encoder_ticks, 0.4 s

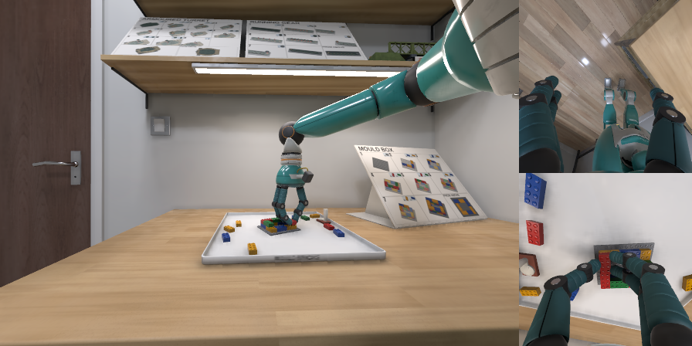R joints 98 108 -83 105 103 -74 -52, 434 -475 36, 0 1 -100, 33 95 1, 12, tips 0 -15 145, 12 13 147, -12 14 147. L joints 138 69 -84 103 -63 95 -26, 470 156 219, 0 0 -100, 0 -100 0, 126, tips 0 75 145, 12 -74 147, -12 -74 147. Torso joints 384. Base. Head -46 0. Camera 158 -65 161, 70 -72 0, -72 -70 0
3162,3282,1106,3247,3221,1201,1451,12,0,-15,145,12,13,147,-12,14,147,3616,2838,1087,3224,1328,3130,1754,126,0,75,145,12,-74,147,-12,-74,147,384,0,0,2048,1526,2047

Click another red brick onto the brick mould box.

3158,3280,1105,3243,3220,1205,1463,0,0,-11,144,12,9,145,-12,10,146,3616,2838,1087,3223,1328,3130,1754,126,0,75,145,12,-74,147,-12,-74,147,384,0,0,2048,1528,2047
